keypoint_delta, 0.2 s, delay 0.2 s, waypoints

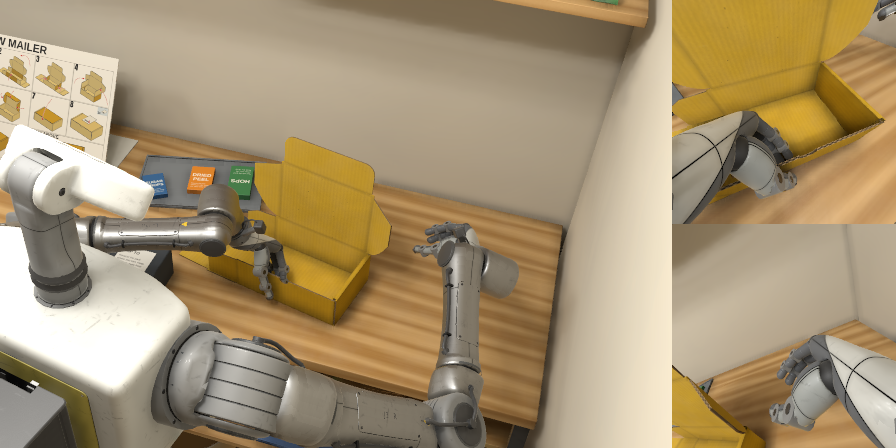R 250 1162 1256, -72 52 45, 57 8 82, 37, tips 14 24 134, 25 77 136, 7 77 135, -11 78 132. L -58 1283 1220, 22 84 -49, -48 -35 -80, 19, tips 16 -33 135, 25 -68 135, 7 -69 135, -11 -64 129. Base. Camera 2111, 4 67 74, 100 -6 0

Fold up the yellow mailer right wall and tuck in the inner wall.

R461501560496498496500498504t500500500i500499500r500501500 L498520501498493491502498497t500500500i501499501m499497502r496464505 B500500500
